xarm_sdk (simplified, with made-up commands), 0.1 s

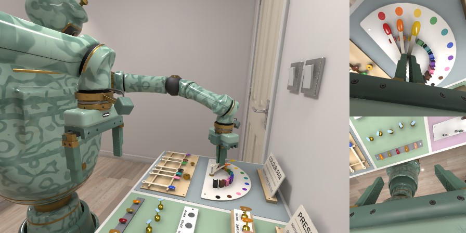R 385 -141 180, 0 0 -100, 0 -100 0, 110. L 613 225 49, 0 0 -100, 72 -69 0, 7. Base. Camera 653 -420 366, -32 92 -23, 94 34 2
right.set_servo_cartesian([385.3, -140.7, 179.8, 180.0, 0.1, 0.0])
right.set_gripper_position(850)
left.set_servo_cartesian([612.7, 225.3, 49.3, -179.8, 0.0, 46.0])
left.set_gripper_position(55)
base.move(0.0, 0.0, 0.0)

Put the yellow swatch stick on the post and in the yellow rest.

left.set_servo_cartesian([612.3, 225.0, 44.7, -179.8, 0.0, 46.0])
left.set_gripper_position(47)
base.move(-0.1, 0.1, 0.0)
